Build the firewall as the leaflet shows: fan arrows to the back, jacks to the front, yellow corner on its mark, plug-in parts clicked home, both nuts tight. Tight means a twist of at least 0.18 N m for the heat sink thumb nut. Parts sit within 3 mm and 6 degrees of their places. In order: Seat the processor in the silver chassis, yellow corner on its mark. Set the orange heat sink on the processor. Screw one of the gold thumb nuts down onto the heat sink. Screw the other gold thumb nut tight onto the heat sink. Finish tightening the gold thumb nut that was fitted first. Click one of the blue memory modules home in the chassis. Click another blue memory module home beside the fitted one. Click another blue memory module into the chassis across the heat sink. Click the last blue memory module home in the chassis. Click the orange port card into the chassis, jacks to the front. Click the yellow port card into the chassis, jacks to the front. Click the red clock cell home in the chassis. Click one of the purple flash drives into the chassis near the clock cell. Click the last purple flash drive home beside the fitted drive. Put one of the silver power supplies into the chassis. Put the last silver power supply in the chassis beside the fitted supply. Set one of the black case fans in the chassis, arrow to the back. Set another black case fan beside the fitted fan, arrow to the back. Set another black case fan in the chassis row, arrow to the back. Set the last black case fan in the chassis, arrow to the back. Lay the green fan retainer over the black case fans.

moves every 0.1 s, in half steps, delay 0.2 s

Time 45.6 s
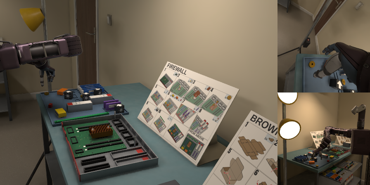C520 R380619600501600500521500598068t513499605i520580606m506580605r492533555l482532550e430557541

hold
Rm500499500
Rt500498500i498503500m499488498
Rt500494499i495506499m498467485
Rt500492499i494508499m499462469
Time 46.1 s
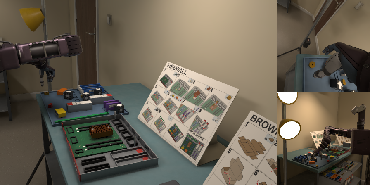C520 R380619600500600500521500598068t513499605i520580606m506579605r492533555l482532550e430557541

Rt500492499i494506499m501470464
Ri497504499m501487474
hold
Rm500499494
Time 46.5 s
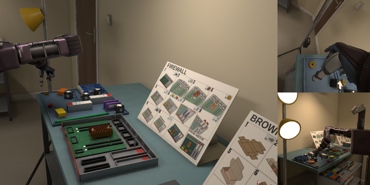C520 R380619600500600500521500598061t513491603i513589604m505538572r492533555l482532550e430557541

Rm500500496
R498510501t500516501i500488501
R498526499
R496544499t500514501i500487501
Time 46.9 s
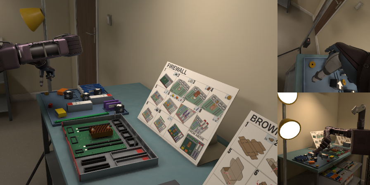C520 R380619600500600500521500598061t513490603i513589604m505537563r492533555l482532550e430557541

R496554499t500511500i500488500
R498546499t500503500i500497500
R498522499t500507500i500493500m500500499r500500499
R498504499t500503500m501500500r499500500
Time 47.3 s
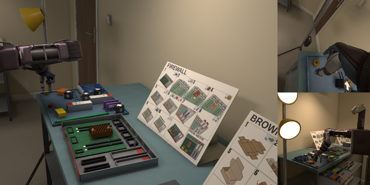C520 R379628600500600500521500598034t513508605i513571605m505537563r492533555l482532550e429563541

R498500499i500495500
Rt500503500i500496500r500500501
R498500501500502500500i500496500
Rt501510499i501489499m500500498r500501498l500501499e499492502
Rt500503500i500496500m499500500r500501500l500501500
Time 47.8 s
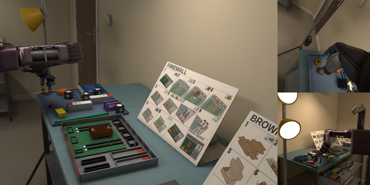C520 R379630600500600500521500598027t513512605i513566605m506537562r491533555l482532550e429565541

R494502500t500499500i500502500l500500501
R492506500r500500501
R494516500i499504500
R496522499t500499500
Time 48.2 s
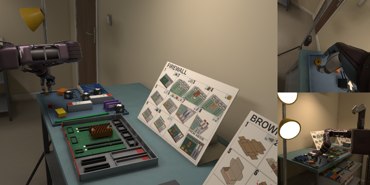C520 R379630600500600500522500598019t513517604i513561605m505537562r492534555l482533550e429565542

R498520501501502502500
R498512501
R498506501
R498504499
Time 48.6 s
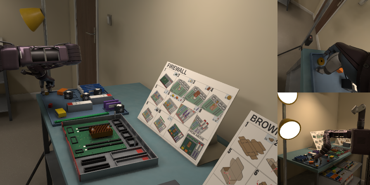C520 R379634600500600500522500598024t513514605i513564605m505537562r492534555l482533550e428568543

hold
hold
hold
Rt500506500i500495500
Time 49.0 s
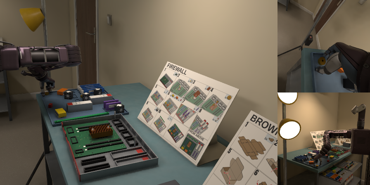C520 R379635600499600500523500597024t513514605i512564605m505537562r492534555l482533550e428569542

hold
Ri500495500
Rt500505500i500495500
Rt500504500i500495500
Rt500504500i500495500
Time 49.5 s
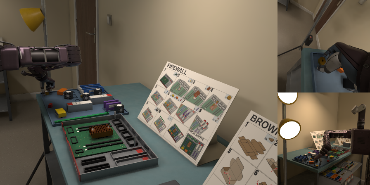C520 R379635600499600500523500597016t513520605i513560605m505537562r492534555l482533550e428569542

Rt500501500i500499500
Rt500505499i501494499m500500499r500500499l501500499
Rt500510497i501490497m500500497r500500497l501500498
Rt501512496i502487496
Rm500500497l501500498
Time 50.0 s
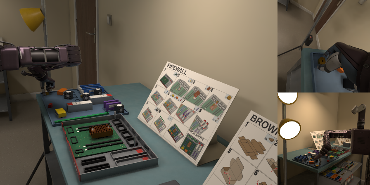C520 R379635600499600500523500597012t513522605i513557606m505537562r492534555l482533550e428569542

Rt501511498i501490498m500500497r500500498l501500498
Rt501507499i500494499r500500498
Rt501505499i500495499m500500497r500500498l500500498
Rr500500498
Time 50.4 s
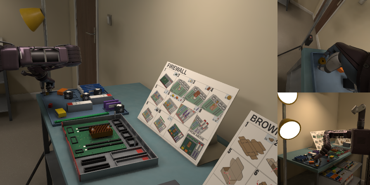C520 R379635600499600500523500597011t513523604i513556605m505537558r492534552l483533547e428569542

R498494501r500501498l500501499
R498474501t500506499
R499450498
R503436491499496498500
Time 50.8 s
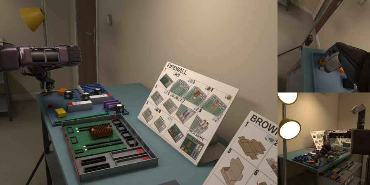C520 R379634600499600500523500597012t513522604i513556605m505537555r492534550l482533546e428568542

R513436479499492498500e521446473
R529446458500490500500e534454448
R545458436500490500500e549460420
R555474420500488500500t501508498i501493498e553472400
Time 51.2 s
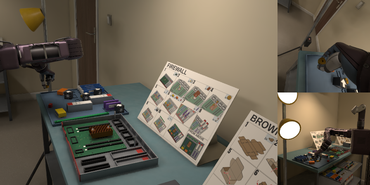C520 R381622597500600500519500598012t513522605i513556605m505537555r492535550l482534545e431560540

R561486412500486500500t501509498i501492498l500501499
R563494412500486500500t501510498i501491498m500501499r500501499
R564496409500486500500t501511497i501490497m500501498r500501498l500500498
R564500409498488501500t501512497i501489497l500500498
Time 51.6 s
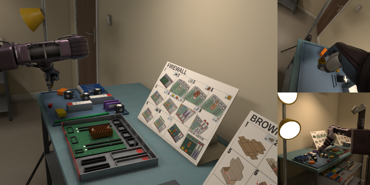C520 R392617581500600501510499599012t513523604i513556605m505537555r492535550l482534545e440555520

R564500409498488499500t501510497i501490497e506498350
R563500412498486499500t501509498r499501499l500501499e491502348
R563500412500486500500t500508498i501492498e475520342
R562500410500486500500t500506499i501494499e459536345
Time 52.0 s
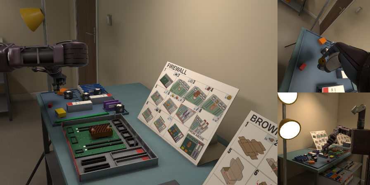C520 R406617562500600501501499600011t513523604i512556605m505538553r492536548l482534543e445555490

R564500409498486499500t500508498i501493498r500499500l500500501
R564500409498486499500t500507499i501493499m500500501r500499501
R565500411500486500500t500508498i501492498
R565500411500486500500t501509498i501491498
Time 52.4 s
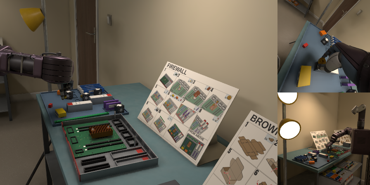C520 R419617543500600501492499600012t513523604i512556605m505538553r491536547l482535543e437561459

R565500411499486498500t501510497i502489497m500500499r500501499e434540428
R563500412498486499500t501512497i502488497l500500499e441538445
R565500411498484499500
R567500411498484499500
